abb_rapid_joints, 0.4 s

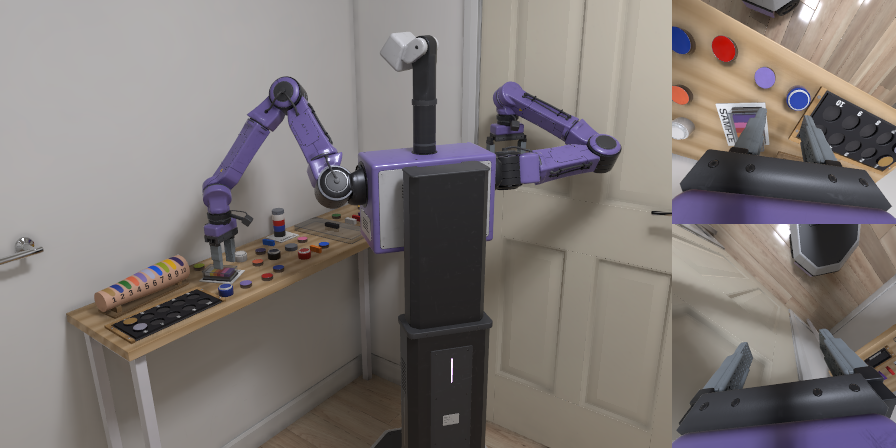R joints 78 95 135 129 -5 -151 101, 322 -368 279, 0 0 -100, 0 100 0, 94. L joints 148 12 -68 126 55 -44 -38, 202 560 92, 0 1 -100, -79 61 1, 48. Torso joints 755. Base. Camera -1455 510 756, 93 -16 -33, -19 -98 -5
T_ROB_R: MoveAbsJ [77.6,95.1,134.5,129.0,-5.3,-150.6,101.4], vmax, fine, tool0;
T_ROB_R: g_MoveTo 94.0;
T_ROB_L: MoveAbsJ [147.6,12.1,-67.5,125.8,55.0,-44.3,-38.3], vmax, fine, tool0;
T_ROB_L: g_MoveTo 48.2;
Set_torso [755.3];
Set_base [0.0,0.0,0.0];

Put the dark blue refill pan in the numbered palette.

T_ROB_R: MoveAbsJ [77.6,95.1,134.6,128.9,-5.2,-150.6,101.4], vmax, fine, tool0;
T_ROB_L: MoveAbsJ [147.4,-1.5,-50.9,136.1,61.1,-39.3,-28.9], vmax, fine, tool0;
